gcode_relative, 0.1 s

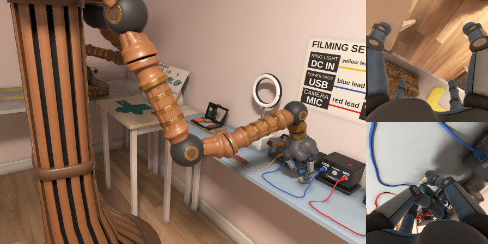R 729 -452 42, 34 -7 -94, 92 -18 34, 0, tips 0 32 116, 13 0 180, 0 -7 152, -14 0 181. L 72 831 107, 0 0 -100, 0 -100 0, 195, tips 0 110 179, 110 0 179, 0 -110 179, -110 0 179. Camera -146 -1084 599, 43 83 -35, 90 -44 5

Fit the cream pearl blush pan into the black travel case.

T1 G91 G1 X-0.2 Y0.0 Z2.2 A0.0 B0.0 C0.0 S0.5
